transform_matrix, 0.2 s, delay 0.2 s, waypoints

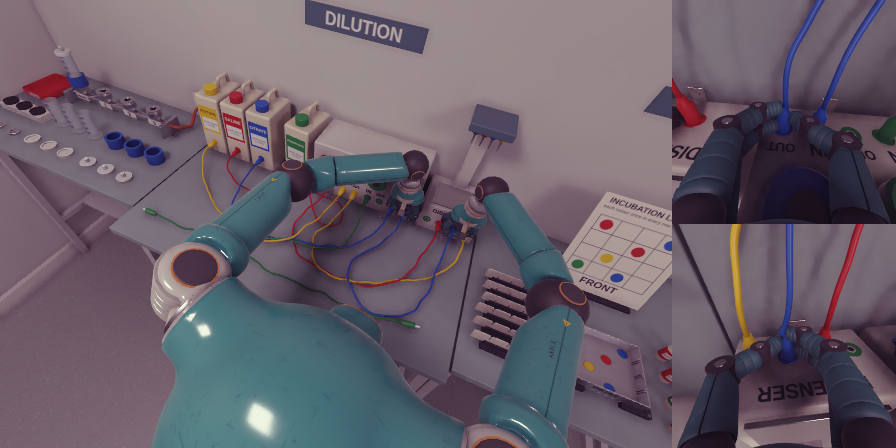R 648 -91 48, 20 12 -97, -15 98 9, 1, tips 0 -9 140, 12 2 145, -12 16 147. L 626 65 54, 24 -2 -97, -14 99 -6, 6, tips 0 13 144, 12 -8 146, -12 -12 146. Base. Camera -85 -55 784, 58 28 -76, 52 -85 8
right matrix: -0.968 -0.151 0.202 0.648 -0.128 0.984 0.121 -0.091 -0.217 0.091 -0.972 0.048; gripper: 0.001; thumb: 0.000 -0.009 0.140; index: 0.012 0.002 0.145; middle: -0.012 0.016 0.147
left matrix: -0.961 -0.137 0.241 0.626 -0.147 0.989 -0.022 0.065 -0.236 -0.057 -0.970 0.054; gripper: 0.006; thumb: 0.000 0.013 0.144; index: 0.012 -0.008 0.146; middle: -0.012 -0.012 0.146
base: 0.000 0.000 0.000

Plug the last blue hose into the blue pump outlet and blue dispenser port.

right matrix: -0.963 -0.145 0.226 0.652 -0.118 0.985 0.128 -0.090 -0.241 0.097 -0.966 0.049; gripper: 0.000; thumb: 0.000 0.025 0.115; index: 0.012 -0.032 0.121; middle: -0.012 -0.022 0.125
left matrix: -0.955 -0.157 0.253 0.631 -0.167 0.986 -0.018 0.068 -0.246 -0.059 -0.967 0.052; gripper: 0.000; thumb: 0.000 -0.006 0.135; index: 0.012 0.009 0.139; middle: -0.012 0.003 0.139
